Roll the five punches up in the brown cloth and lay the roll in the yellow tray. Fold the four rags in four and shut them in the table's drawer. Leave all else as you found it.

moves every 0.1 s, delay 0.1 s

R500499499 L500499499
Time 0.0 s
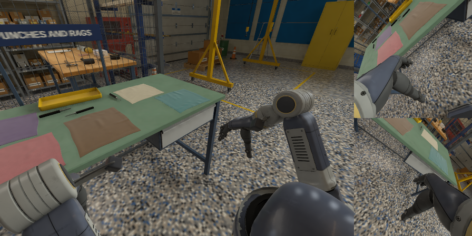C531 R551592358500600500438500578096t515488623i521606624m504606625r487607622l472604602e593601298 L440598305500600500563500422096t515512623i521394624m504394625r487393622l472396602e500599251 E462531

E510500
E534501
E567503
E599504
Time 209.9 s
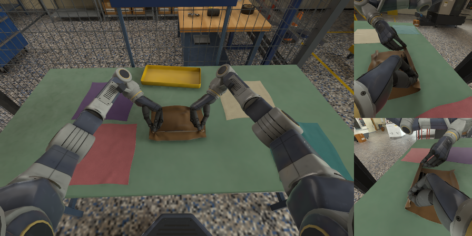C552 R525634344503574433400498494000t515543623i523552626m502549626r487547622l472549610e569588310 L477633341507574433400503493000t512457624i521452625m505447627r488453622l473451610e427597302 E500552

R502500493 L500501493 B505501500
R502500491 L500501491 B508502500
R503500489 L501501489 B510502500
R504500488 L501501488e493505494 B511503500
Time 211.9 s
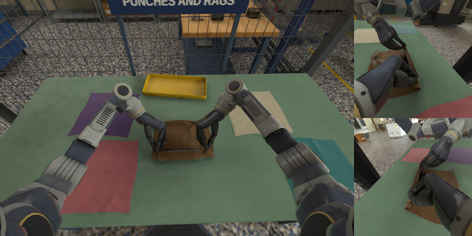C552 R530634322503574433400499494000t515543623i523552626m502549626r487547622l472549610e586604291 L482633319506574433400502494000t512457624i521452625m505447627r488453622l473451610e421612286 E500552

hold
hold
hold
R500500502498500500500 L500501502498500500500
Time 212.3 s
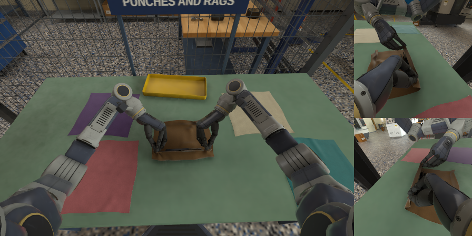C552 R530634322503574433400498494000t515543623i523552626m502549626r487547622l472549610e586604292 L482633319506574433400502494000t512457624i521452625m505447627r488453622l473451610e420612286 E500552

R500501506497500500500e497491510 L500501506497500500500e500492510
R501502508496500500500e497487514 L499503508495500500500e499488513
R501503509495500499500e494487515 L499504509494500500500e501488514
R501503510495500499500 L499504509495500500500
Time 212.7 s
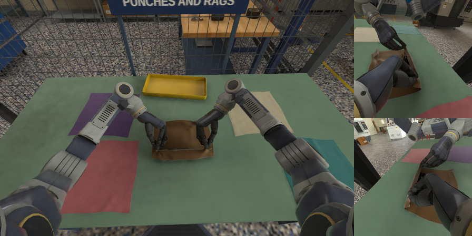C552 R530634325503569428400498494000t515543623i523552626m502549626r487547622l472549610e585600296 L482634322506569428400502493000t512457624i521452625m505447627r488453622l473451610e421608290 E500552

R500504509496500500500 L499504509496500500500
R500504508497500500500 L498505509497500500500
R500505508498500499500 L498505508498501500500
R500504507498500499500 L499505506499501500500
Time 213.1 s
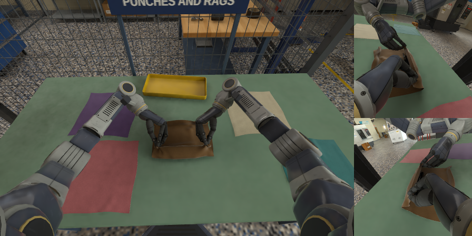C552 R530636329503565424400498494000t515543623i523552626m502549626r487547622l472549610e580597301 L482636326506565424400502494000t512457624i521452625m505447627r488453622l473451610e424605295 E500552

R500503505 L499504505499500500500
hold
L499501500
R501500499
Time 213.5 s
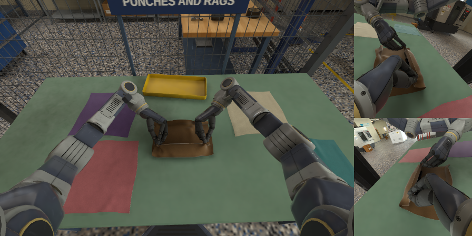C552 R530637331504564424400498494000t515543623i523552626m502549626r487547622l472549610e578596302 L482637328507564424400502494000t512457624i521452625m505447627r488453622l473451610e425604296 E500552

hold
hold
L498500499t507470485i498516492
R502499499t503518491i497487494m503495496r500504500l500503500 L497500499t506479490i500506497m499507495r499496500l499497500
Rt501501498i498501499m502506499r500510500l499509500 Lt504497498i500496500m499497498r500490500l499490500
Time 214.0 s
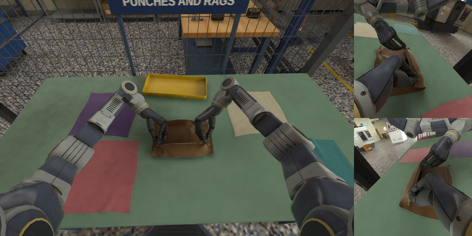C552 R530637331504564424400498494000t514543623i522552626m502550626r487548622l472550609e577596303 L481637328507564424400502494000t512457624i522452625m505446627r487452622l473450610e425604297 E500552

R503499499t501489501i499510500m501512499r500513501l500515500 L497500499t503511500i500486500m499489499r500486501l499487500
R503499499t501486502i500510499m501511499r501508499l500510500 L496500499t504514501i499486500m500491498r501492499l500488500
R502499499500500500500t502486502i500510499m501510500r500508500l500506500 L497500499t503514501i499488500r500492500l501492500
R502499499t500494500i500505499m501504500l501504500 L498500499t501506500i499495500m500499499
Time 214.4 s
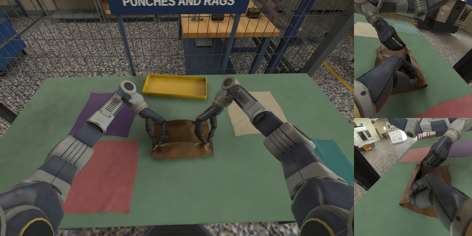C552 R531637331504564424400498494013t515533624i521561625m503562625r488559622l472562609e578595303 L480637328506564424400502494014t515467624i521439625m504437625r488441622l472437610e425603296 E500552

Rt500499500i500501500 L498500499t500501500i500499500
R501500499m500498500r500501500 L498499499i500502500r500499500
R501500499 L498499499
R501499499i500499500
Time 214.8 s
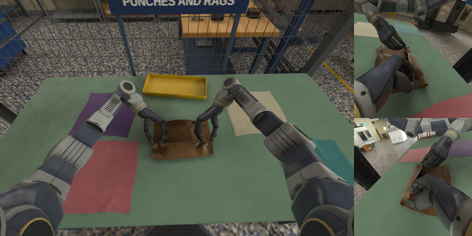C552 R532637332504564424400498494019t515530624i521564625m504563625r487564622l473566610e578595303 L479637328506564424400502494018t516470624i521437625m504437625r488436622l473434610e424603296 E500552

hold
hold
hold
R500496502504500500500 L499496502504500501500
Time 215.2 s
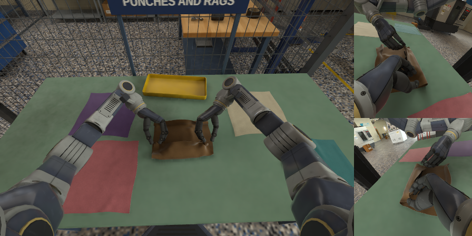C552 R532637332504564424400498494018t515530624i521563625m504563625r487564622l473566610e578595303 L479637329506564424400502494018t515470624i521437625m504437625r488436622l473434610e424603296 E500552

R501492506508500501500 L498492506508500501500
R502488510512500501500 L497489509512500501500
R502488512514500501500 L496488511514500501500
R502488512515500501500 L496487512515500501500
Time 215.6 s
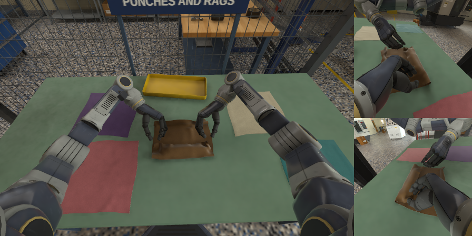C552 R532633337503576435400498493018t515530624i521563625m504563625r487564622l473566610e581593302 L478634333505576435400501494018t515470624i521437625m504437625r488436622l473434610e421602296 E500552

R502489511516501501500e513494497 L497489512516499500500e490494501
R501491510516501501500e513495496 L498491510516499500500
R500493509516500501500 L498493509516500501500
R500493510516500501500 L498493509516500501500
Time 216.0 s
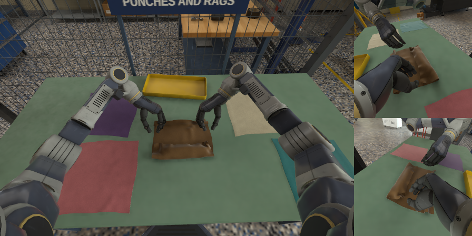C552 R533630343501591458400498494018t515530624i521563625m504563625r488564622l473566610e587592300 L477630340504591458400502494018t515470624i521437625m504437625r488436622l473434610e417600295 E500552

R501493510516500501500 L498493510516500501500
R501494509515500501500 L498494510515500501500
R501494508515501501500 L498494509515499501500
R501495507513501501500 L498495507513500501500
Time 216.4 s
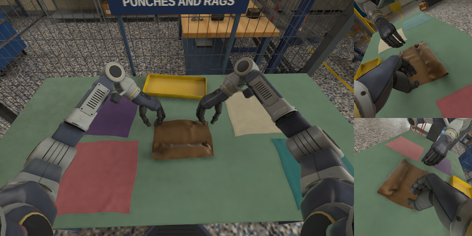C552 R533628349500598480400498494018t515530624i521563625m504563625r488564622l473566610e591593297 L476628345503598480400502494018t515470624i521437625m504437625r488436622l473434610e414601293 E500552

R500496505510500501500 L499496504509500500500
R500497503 L499498502505500500500
hold
hold
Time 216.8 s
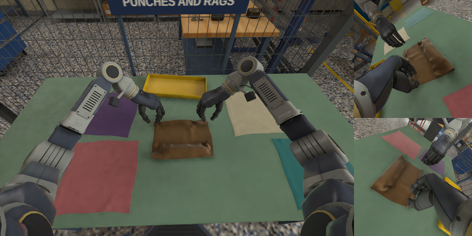C552 R533627351499599486400498494018t515530624i521563625m504563625r487564622l473566610e592594296 L476627347503599486400502494018t515470624i521437625m504437625r488436622l473434610e413601292 E500552

hold
R496505504503500500500t500496500i500505500m500505500r500504500l500504500 L504505503502500500500t500505500i500495500m500495500r500495500l500495500
R492511510505500500500t500494500i500507500m500507500r500507500l500507500 L507510508505500500500t500506500i500493500m500493500r500493500l500493500
R490515514505500500500t500494500e493499506 L509514512506500500500
